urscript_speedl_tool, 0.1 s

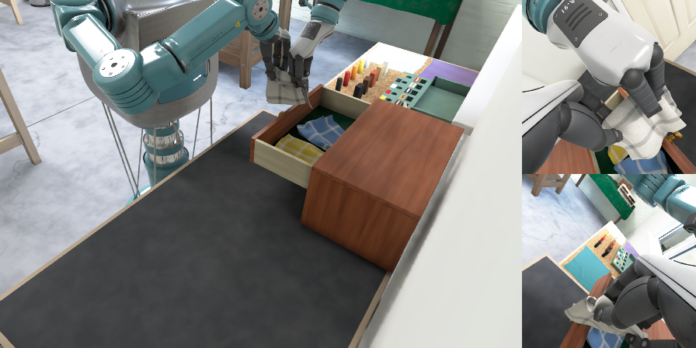R 63 413 843, 12 99 0, 58 -7 81, 3, tips 14 31 125, 19 49 125, 4 48 126. L 122 413 799, 9 100 3, 59 -8 80, 0, tips 15 -38 124, 21 -56 126, 4 -49 127. Base. Camera 687, 4 67 74, 100 -6 0

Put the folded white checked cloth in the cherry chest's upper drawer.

speedl(in_tool([-0.102, 0.125, 0.024, 0.00, 0.00, 0.00]), a=5) # right
rq_move(255) # right
set_thumb([0.000, 0.000, 0.000]) # right
set_index([0.000, 0.000, 0.000]) # right
set_middle([0.000, 0.000, 0.000]) # right
speedl(in_tool([-0.104, 0.117, 0.013, -0.08, 0.07, 0.05]), a=5) # left
rq_move(255) # left
set_thumb([0.000, 0.000, 0.000]) # left
set_index([0.000, 0.000, 0.000]) # left
set_middle([0.000, 0.000, 0.000]) # left
set_base([0.000, 0.000, 0.00])
